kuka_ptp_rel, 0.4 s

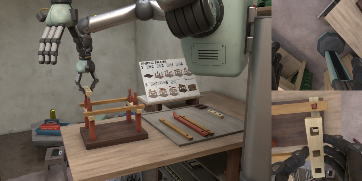R joints 101 -2 -125 47 -69 31 94, 681 -60 273, 2 0 -100, 67 74 2, 21, tips 0 -20 145, 23 18 147, 0 18 146, -23 18 147. L joints -15 137 28 122 -67 41 -121, 429 317 485, 0 0 -100, 0 -100 0, 126, tips 0 76 145, 23 -74 147, 0 -74 147, -23 -74 147. Torso joints 928. Base. Camera -117 880 559, 47 -85 -24, -88 -48 -3

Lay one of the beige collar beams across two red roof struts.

R: PTP_REL {A1 -0.55, A2 -0.12, A3 -0.14, A4 -0.74, A5 0.37, A6 0.35, A7 -0.31}
R: GRIP(6.2)
